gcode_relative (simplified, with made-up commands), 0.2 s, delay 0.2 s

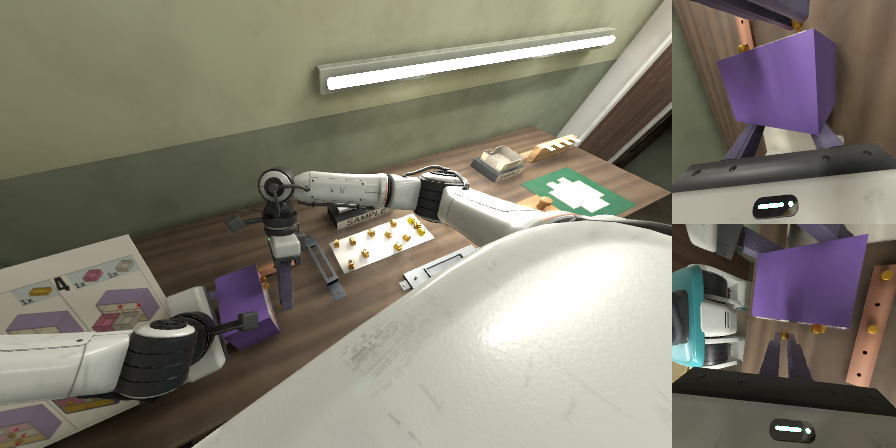R 358 -56 58, -43 30 -85, 87 -13 -48, 12. L 415 73 47, 51 -7 -85, -85 12 -52, 70. Base. Camera 135 -42 551, 54 -36 -76, -55 -84 0

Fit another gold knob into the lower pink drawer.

T1 G91 G1 X1.1 Y8.9 Z0.0 A0.0 B0.0 C0.0 S0.0
